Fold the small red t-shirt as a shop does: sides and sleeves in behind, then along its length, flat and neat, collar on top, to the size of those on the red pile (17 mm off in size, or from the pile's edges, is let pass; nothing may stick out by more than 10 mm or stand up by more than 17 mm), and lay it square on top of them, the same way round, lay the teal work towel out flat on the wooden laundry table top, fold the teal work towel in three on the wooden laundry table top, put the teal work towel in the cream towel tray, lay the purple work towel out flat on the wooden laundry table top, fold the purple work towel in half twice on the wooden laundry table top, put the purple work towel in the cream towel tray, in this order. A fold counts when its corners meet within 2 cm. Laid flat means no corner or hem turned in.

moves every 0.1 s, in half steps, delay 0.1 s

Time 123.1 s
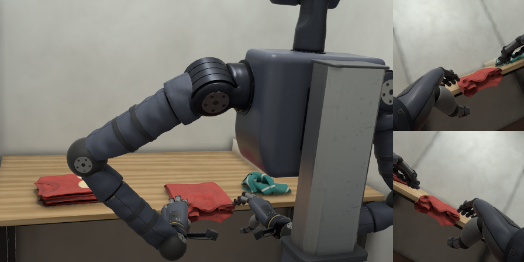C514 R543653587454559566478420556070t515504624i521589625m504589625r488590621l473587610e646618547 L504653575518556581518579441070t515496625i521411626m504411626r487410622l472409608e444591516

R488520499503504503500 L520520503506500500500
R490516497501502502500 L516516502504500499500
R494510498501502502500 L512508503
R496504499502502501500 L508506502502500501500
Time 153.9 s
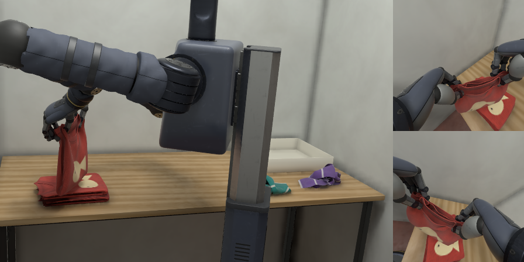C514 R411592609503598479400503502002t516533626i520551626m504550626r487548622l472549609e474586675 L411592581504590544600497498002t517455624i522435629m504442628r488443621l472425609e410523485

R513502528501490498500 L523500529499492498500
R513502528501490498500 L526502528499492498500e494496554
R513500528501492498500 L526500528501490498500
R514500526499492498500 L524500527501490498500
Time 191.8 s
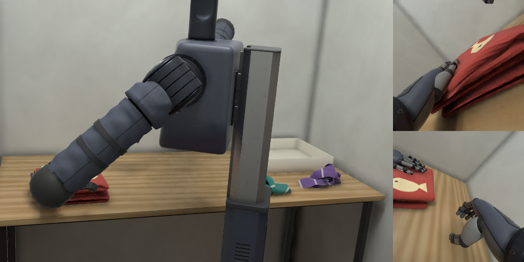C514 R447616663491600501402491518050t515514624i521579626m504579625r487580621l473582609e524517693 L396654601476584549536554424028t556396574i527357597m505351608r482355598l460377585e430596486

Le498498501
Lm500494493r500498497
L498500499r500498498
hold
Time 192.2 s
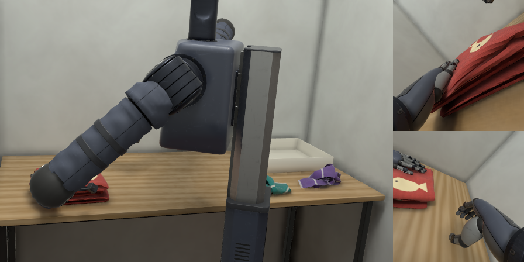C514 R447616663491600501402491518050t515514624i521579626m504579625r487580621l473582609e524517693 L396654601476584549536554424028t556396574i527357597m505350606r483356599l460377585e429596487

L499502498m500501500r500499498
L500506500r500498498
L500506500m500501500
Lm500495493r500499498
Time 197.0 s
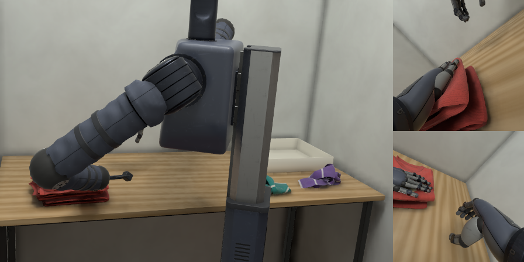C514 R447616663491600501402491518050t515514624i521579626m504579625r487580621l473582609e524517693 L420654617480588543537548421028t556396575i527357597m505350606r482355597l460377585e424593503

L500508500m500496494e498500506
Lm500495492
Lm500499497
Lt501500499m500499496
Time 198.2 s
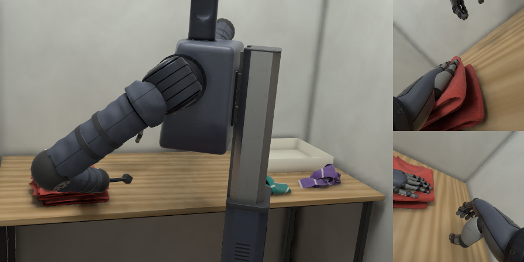C514 R447615663491600501402491518050t515514624i521579626m504579625r487580621l473582609e524517693 L420655617480588544538548421030t555396574i527356597m505346601r482355597l460376585e424593504

Lr500501501
L500508500
L498510499l500499499
Ll500499498
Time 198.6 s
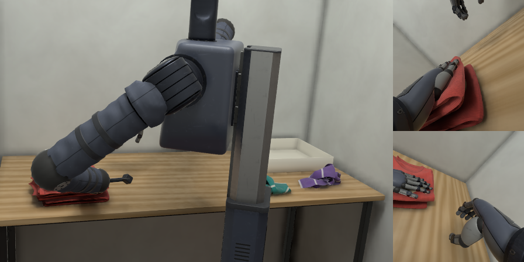C514 R447615663491600501402491518050t515514624i521579626m504579625r487580621l473582609e524517693 L420655617479588544537548421030t556396574i527356597m504346601r482355597l460378586e425594504

Ll500499498
Ll500499497
Ll500499497
Lm500500501l500498496
Li500501500l500498495
L501506498l500497494
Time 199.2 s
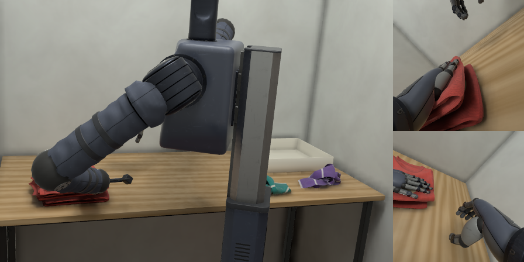C514 R447615663491600501402491518050t515514624i521579626m504579625r487580621l473582609e524517693 L420655617479588544537548421030t556396574i527356596m504346601r482355597l460377585e425594504

L501504498m500501501l499496493
L502504501i500501501l499496492
L504504501498502499500l499496491
L504504499l500499499
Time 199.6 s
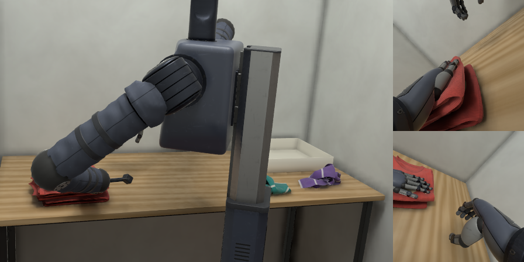C514 R447616663491600501402491518050t515514624i521579626m504579625r487580621l473582609e524517693 L420655617480588543537548420030t556396574i527357596m504346602r482355597l459373579e424593504

L506504500500502500500m500501501l500503504
L508506500500504500500
L508504500i500500501l501504505
L508504500r501501501
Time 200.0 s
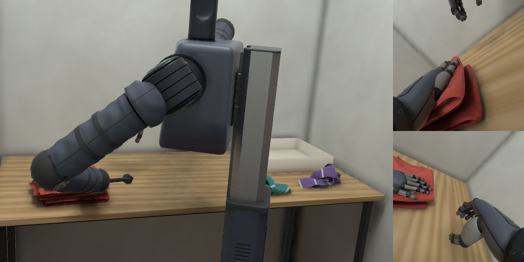C514 R447616663491600501402491518050t515514624i521579626m504579625r487580621l473582609e524517693 L421655617481588544536548420029t555396574i526357596m504346602r482355597l459375583e424593504

L510504501500502500500m500501500
L510504501500504500500l500501501
L511504499i501501501
L509504498499504502500
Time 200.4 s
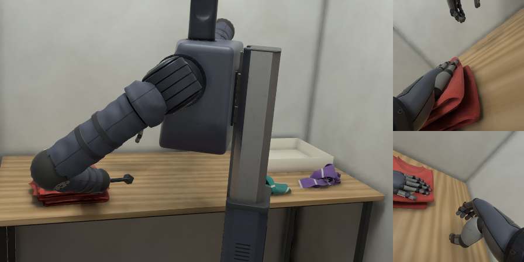C514 R447616663491600501402491518050t515514624i521579626m504579625r487580621l473582609e524517693 L422655617482588544535548419029t555396575i526356597m504347602r483356598l460377585e424593504

L508506500i501501501m501500501
L508504500
L510504501500502500500
Lt501500500
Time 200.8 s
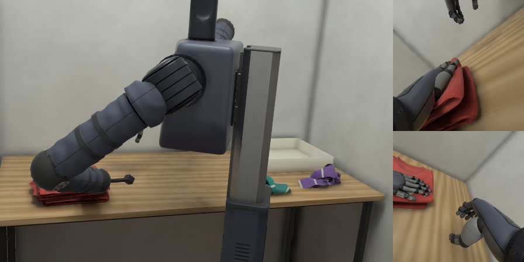C514 R447616663491600501402491518050t515514624i521579626m504579625r487580621l473582609e524517693 L423655617482588544534548419029t555396575i526357597m504346602r483356598l460377585e424593504

hold
Lt502501500
Lt498499500l501501501
L504502499r500500501
L504496499t500500499i501500501
L504486501t499500500r500500501l501500501
L502474501t501501500r500499499
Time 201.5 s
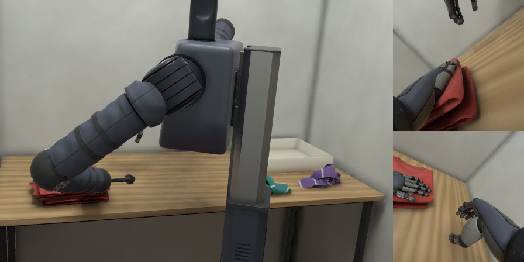C514 R447616663491600501402491518050t515514624i521579626m504579625r487580621l473582609e524517693 L424655617482588544534548419029t554396574i527357597m504347602r483355598l460378585e424593503

L500464500i500499499r500498497e479472502
L499462498498494499500t501500500i500498498r500498497l499500500
L498462493496490499500l499500499
L497464487495488496500r500499498
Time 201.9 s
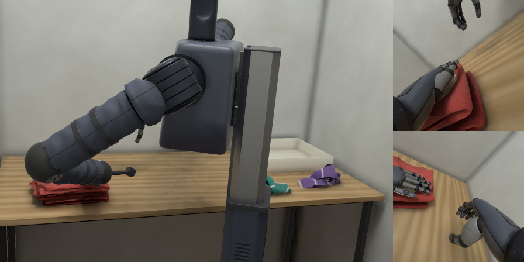C514 R447616663491600501402491518050t515514624i521579626m504579625r487580621l473582609e524517693 L424647617481588543536547419030t556396574i527356596m505347602r483356599l460377586e420587504

L495464480495488496500r500499498
L492464475494488498500i500499498
L492466469494488498500e486474484
L489470464497488497500e487474478
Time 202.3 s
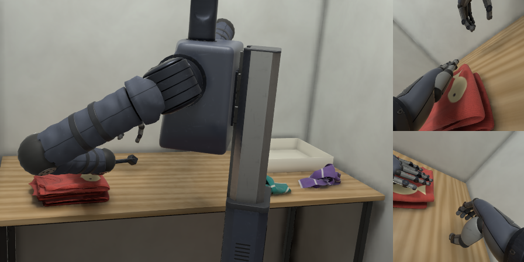C514 R447616663491600501402491518050t515514624i521579626m504579625r487580621l473582609e524517693 L422639612479590538544543421029t556396574i527357597m505347602r483358601l460377585e417582501

L488472459497488497500i500499498
L487474455495490496500i500499498
L486476451494490498500
L484480450496490499500
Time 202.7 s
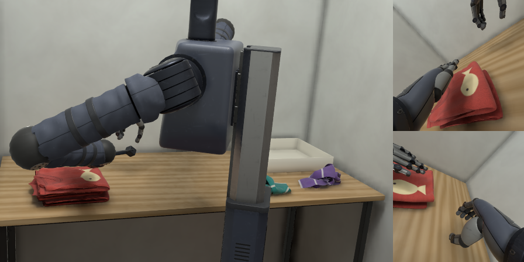C514 R447616663491600501402491518050t515514624i521579626m504579625r487580621l473582609e524517693 L420634604479592534551540424028t556396574i527358599m505347602r483358601l460377585e416579495

L489486458497490497500e498482468
L491492471e497484481
L496496484498498499500
L498500493
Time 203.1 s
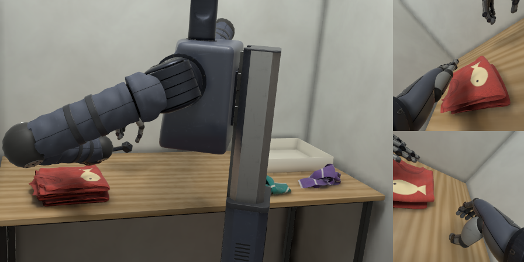C514 R447616663491600501402491518050t515514624i521579626m504579625r487580621l473582609e524517693 L417631595478593530556538426028t556396574i527359600m505347602r483358601l460377585e415575488

hold
hold
L506502516502502501500
L513508535503504503500
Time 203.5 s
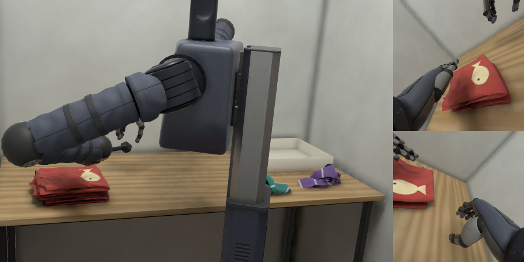C514 R447616663491600501402491518050t515514624i521579626m504579625r487580621l473582609e524517693 L417631594477593530556537426028t556396574i527359600m505347602r483358601l460377585e415575488

L520518555505506504500
L525526569507510504500e509532560
L525534569507512504500e511532557
L522540558507512506500e517536546
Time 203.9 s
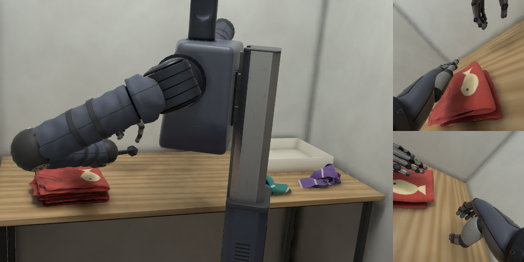C514 R447616663491600501402491518050t515514624i521579626m504579625r487580621l473582609e524517693 L422636609477591536550542424028t556396574i527359600m505347602r483358601l460377585e417582500

L517546544507512504500e521538530
L512550530509512505500e524538519
L506554516507508504500e525536507
L504554507505506504500e527534501
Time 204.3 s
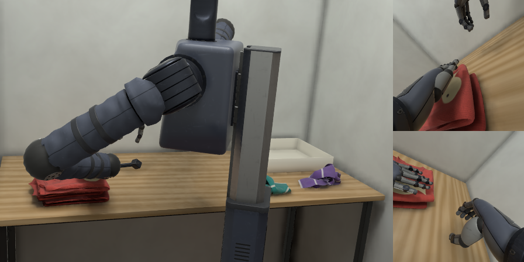C514 R447616663491600501402491518050t515514624i521579626m504579625r487580621l473582609e524517693 L425647617477588542542548423028t556396574i527359600m505347602r483358601l460377585e422590505

L501546502e523528500
L500536500m500500499e516520500
L501526498
L501520498r499497496
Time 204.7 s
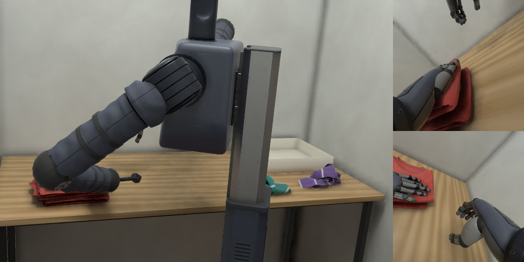C514 R447616663491600501402491518050t515514624i521579626m504579625r487580621l473582609e524517693 L425655617477587544540549423028t556396574i527359600m505347602r483357601l460377585e426594505

L501518498i500497496r499497496
L501518498i500497496r499497496
L499520498i500497495r499497495
L499520498i500498496
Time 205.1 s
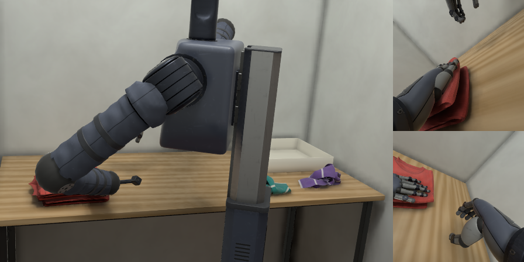C514 R447615663491600501402491518050t515514624i521579626m504579625r487580621l473582609e524517693 L425656617477587544540550423029t555396574i527357598m505347601r483355598l460377585e426595505

Li500498495r499498495
Li500498495r499498495
L495520496i501498494m500500501r498497494
L493518496i501497493r498496493l500500501
L491518495i501498494r499497493
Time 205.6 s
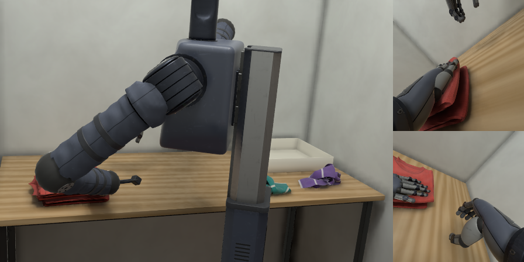C514 R447615663491600501402491518050t515514624i521579626m504579625r487580621l473582609e524517693 L425656617478587543541549423031t555396574i527355595m505346601r482353595l460377584e426595505

L489518495i500501501m499501502r501502502l501501502
L487518494t500501500i500502504r501502503
L487518494i500502505m499502502r501502504
L486518492502500501500i500502504m499500500r500502504
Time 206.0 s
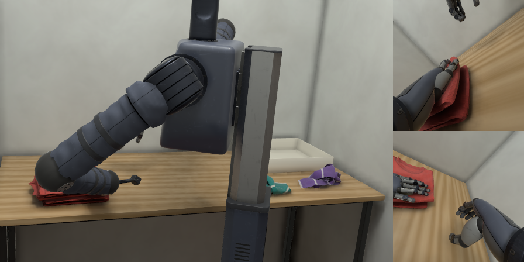C514 R447615663491600501402491518050t515514624i521579626m504579625r487580621l473582609e524517693 L425656617478587543541548423031t555396574i527355593m504346601r482353593l461377585e426595505

L486518492m499500500r500503504l499501500
Lt500500501i499502503m499502501
Lr500502502
Lm500502501l499501500
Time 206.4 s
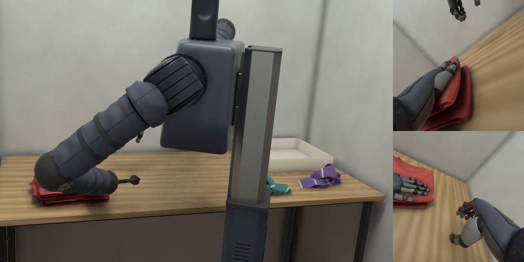C514 R447615663491600501402491518050t515514624i521579626m504579625r487580621l473582609e524517693 L424656617478587543540549422031t555396574i527356596m504346602r482355596l461378586e426595505

Lt500500501r500501502l499501500
Ll499501499
L488520492t499500500i500501501l498501499
Lt498499500m501500501l498498494
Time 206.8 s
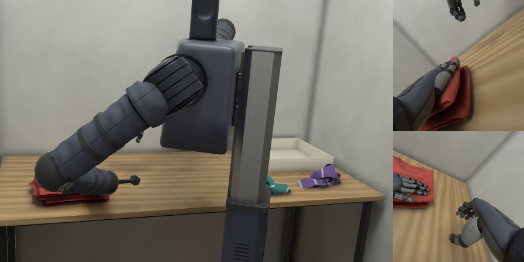C514 R447615663491600501402491518050t515514624i521579626m504579625r487580621l473582609e524517693 L425656617477587543540549423030t557397575i527356597m504347602r482355597l461379588e426595505

Li500502501l498499496
L486520492l498497493
L480524490l499497495
L475528487t497499500
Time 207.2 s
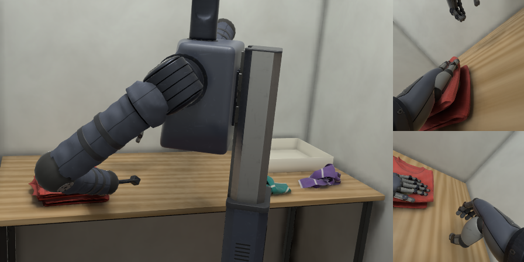C514 R447615663491600501402491518050t515514624i521579626m504579625r487580621l473582609e524517693 L425656617477587543540549423030t557397574i527357597m504347602r482355597l459377582e426595505

L473518486i499501502l500498500
L475504487t496499500l501500502e493492488
L478486490501496498500l501501503
L488464491497492495500m499501501l501504505
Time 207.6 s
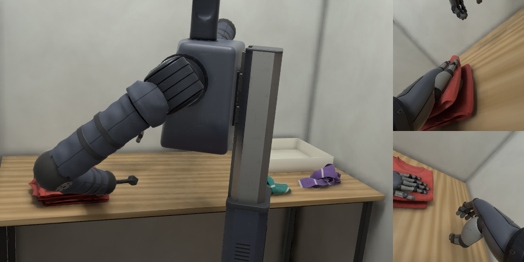C514 R447616663491600501402491518050t515514624i521579626m504579625r487580621l473582609e524517693 L422655615477588542541548422029t554396574i527357597m505347602r483355597l459374581e424593503

L496442482495490495500t500500501i500500501m499500500r499501501l501503504
L504434470495488495500t502500500i501499499r500500499e472458482
L502440463493486496500m500499499
L500450463491486495500t501500500r500499499
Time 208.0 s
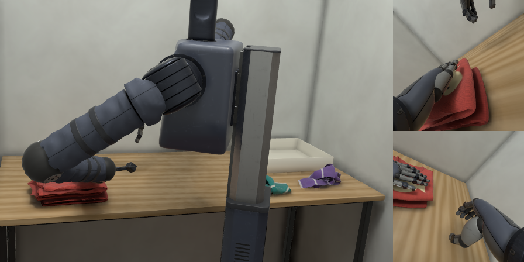C514 R447615663491600501402491518050t515514624i521579626m504579625r487580621l473582609e524517693 L421645611477589538548545424029t554396575i526357597m504347603r482356599l460377585e420587501

L498464468491488494500t502501500i500501500
L500478477493492494500i500497496
L501490488495496496500
hold
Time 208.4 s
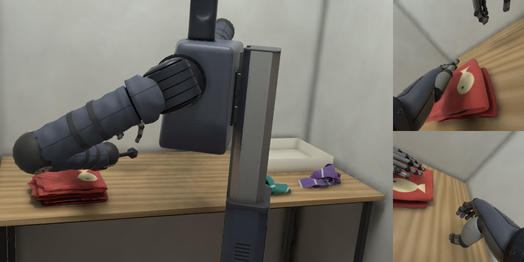C514 R447615663491600501402491518050t515514624i521579626m504579625r487580621l473582609e524517693 L421637604478592531556538427028t557396574i526361602m504346602r482355597l460377585e417582497

Lt499500500
Li500501500
L498500499i500497496
R496500491500496500500 L498498493
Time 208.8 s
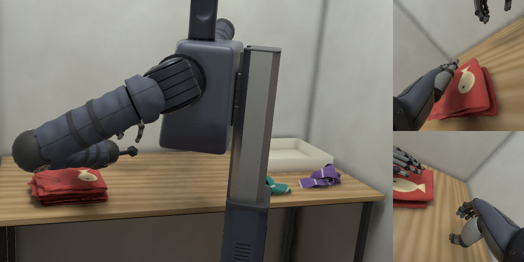C514 R447616663491600501402491518050t515514624i521579626m504579625r487580621l473582609e524517693 L421637604478593530557537426028t556396574i526361602m504346602r482355597l460377585e417581498

R489502480498492499500 L498498485
R478508465496486499500 L497496472
R473512453496478499500 L494496461e498486462
R469516448494474498500 L492494454500502500500i500501500e499480456
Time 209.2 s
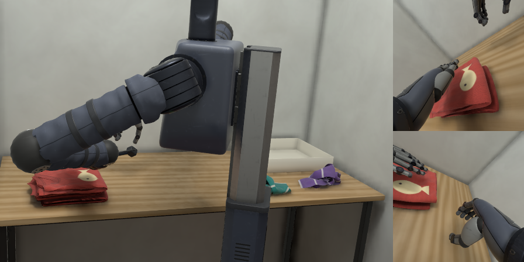C514 R444617657492600499401492510050t515514624i521579626m504579625r487580621l473582609e522523695 L420636599478593530557537426029t556396574i526359600m504346602r482355597l460377585e416579492

R469518448495474496500 L492494452i501497497e502482453
R469522452495474496500 L494494455499502502500e505484452
R470524457494472498500 L494494455e506484454
R471526463494472498500 L494494455500502500500i500500499e507482452
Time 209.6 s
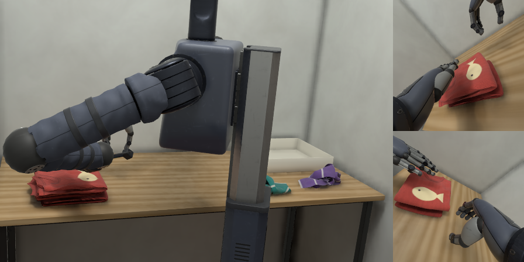C514 R437621646495600494401495491050t515514624i521579626m504579625r487580621l473582609e520542698 L419634589477593530555538426029t556396574i527358599m504346602r482355597l460377585e417576482

R472528467494472498500 L494494455i500500499e509482451
R472530472496472499500 L494494455i500500499e511480453
R475532477498472499500 L491494456500502500500i500497496
R481536480500472500500 L494496467
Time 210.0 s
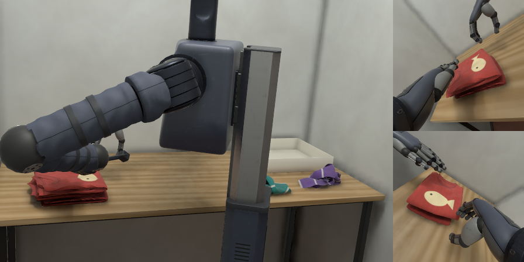C514 R432626640498599489404495473050t515514624i521579626m504579625r487580621l473582609e520559696 L417633581478593531555538425028t556396574i527360601m504346602r482355597l460377585e419573474

R483536485499474502500 L497498481
R488530491499480502500 L500500492
R491520495500488500500
R497518497
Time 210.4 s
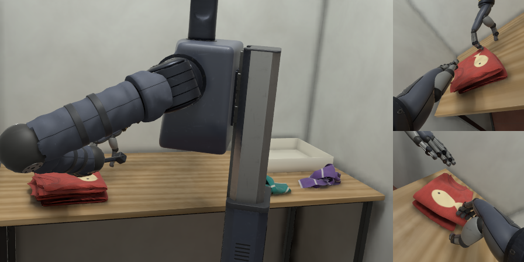C514 R428634637500599489411495455050t515514624i521579626m504579625r487580621l473582609e516570693 L417633576478593531554538425028t556396574i526360601m504346602r482355597l460377585e421571468

R500520500 L500500500
R502520501
R500518500
R500516500500500500500
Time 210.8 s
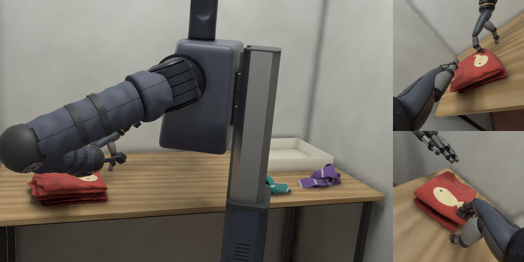C514 R428638636500599489411495454050t515514624i521579626m504579625r487580621l473582609e515572692 L417633576478593531554538425028t556396574i526360601m504346602r482355597l460377585e421571468

R502514501
R504514501m500502501
hold
Rm500503501
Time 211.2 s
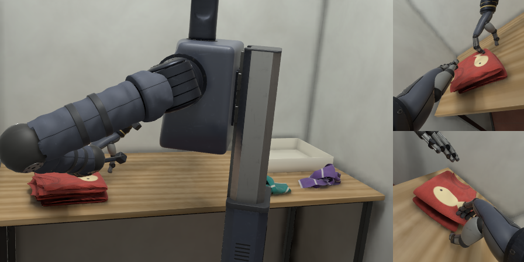C514 R427639636499599488412493454049t515514624i521579625m504578624r488580621l473582609e516572692 L417632576478593531554538425028t556396574i526360601m504346602r482355597l460377585e421571468

R502514501i501501500m500503502
hold
Ri501502500m500504502r500500501
Ri500502500
hold
Rm499505502
L496500501
hold
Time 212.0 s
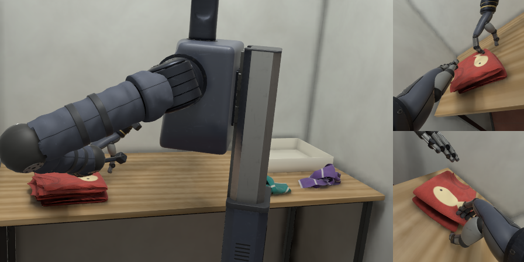C514 R427639636498599488412493454049t515514624i521579625m504578624r488580622l473582609e516573692 L417633576478593531554538425029t556396574i526359601m504346602r482355597l460377585e421571468

Rm500506503r499500500
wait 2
Rr500500499
Ri500502501m500507503
hold
R504510501
R504504501i500501500 Li500501500
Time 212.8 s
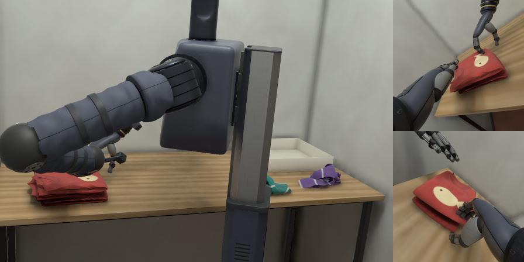C514 R427638636498599488412493454050t515514624i521580626m504578625r487580621l473582609e516573692 L416632576478593531554538425029t556396574i526359601m504346602r482355597l460377585e421570468

R502496501m500507502r500500501 Li500497496
R500488500
R503480497i500499499m500505500
R509470490501504498500m500502499
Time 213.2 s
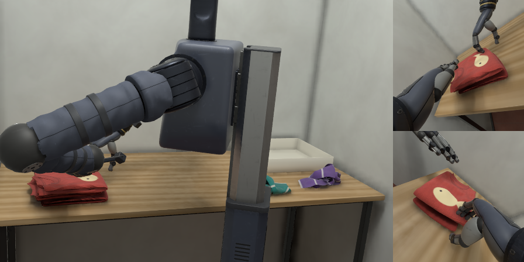C514 R428636636500599488411495454053t515514624i521581626m504585627r487580622l473582609e516571693 L416633576478593531554538425029t556396574i526359601m504346602r482355597l460377585e421570468

R515468483500506500500i500499500m500497499
R521470477500508500500m500495498
R524476471500508500500m500495499 Li500501500
R527484470500508500500 L500502500i501497496
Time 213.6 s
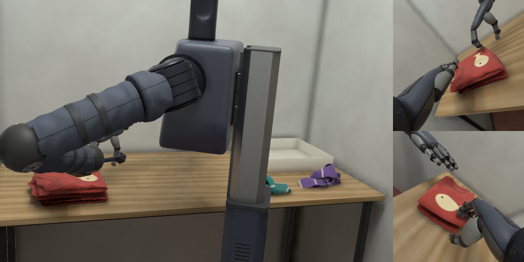C514 R431630632499599489409495458051t515514624i521580626m504581626r487580622l473582609e517568694 L416632576478593531554538425029t556396574i526359601m504346602r482355597l460377585e421570468

R521490477500506500500
R511496489500504500500
hold
hold
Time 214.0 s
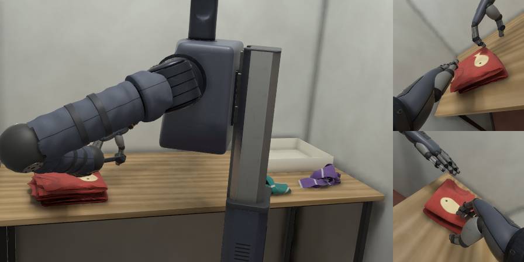C514 R435628628499599489408495462050t515514624i521580626m504580626r487580622l473582609e519568693 L416633576478593531554538425029t556396574i527359600m504346602r482355597l460377585e421571468

Li500501500
R500498500500502500500 L501498498498498499500i500497496
R500492500500506500500 L499494496498496499500
R498486501502512501500 L494490492499492498500
R497480503501520502500 L490484485497486497500
